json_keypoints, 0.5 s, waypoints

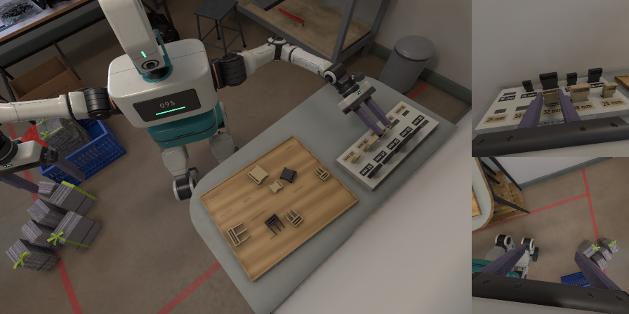R 330 -350 232, 0 0 -100, 0 -100 0, 128. L 337 709 64, 82 42 -39, 45 -89 -1, 39. Base. Camera 746 157 833, -50 2 -87, 23 97 -11
{"right": {"points": [330.2, -350.1, 351.9, 330.1, -276.0, 231.9, 330.0, -424.0, 231.8]}, "left": {"points": [238.7, 659.2, 110.8, 350.5, 682.7, 63.7, 324.0, 735.5, 64.2]}, "base": [0.0, 0.0, 0.000]}

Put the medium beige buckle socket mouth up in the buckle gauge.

{"right": {"points": [330.2, -350.1, 351.8, 330.1, -276.0, 231.9, 330.0, -424.0, 231.8]}, "left": {"points": [237.9, 659.0, 97.5, 347.5, 686.8, 50.4, 325.4, 731.0, 50.8]}}
